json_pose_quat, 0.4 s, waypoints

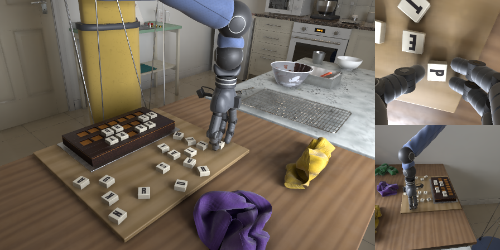R 810 -71 36, 1 0 -100, -38 92 0, 35, tips 0 -29 176, 15 28 179, -15 28 178. Base. Camera 1334 -627 475, -69 56 -46, 61 79 4
{"arm": {"position": [0.810, -0.071, 0.036], "rotation": [0.004, -0.195, 0.981, -0.001], "gripper": 0.035, "thumb": [0.000, -0.029, 0.176], "index": [0.015, 0.028, 0.179], "middle": [-0.015, 0.028, 0.178]}, "base": [0.000, 0.000, 0.000]}

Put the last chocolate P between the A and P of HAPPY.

{"arm": {"position": [0.810, -0.071, 0.035], "rotation": [0.006, -0.203, 0.979, -0.003], "gripper": 0.023, "thumb": [0.000, -0.023, 0.176], "index": [0.015, 0.021, 0.178], "middle": [-0.015, 0.021, 0.178]}}
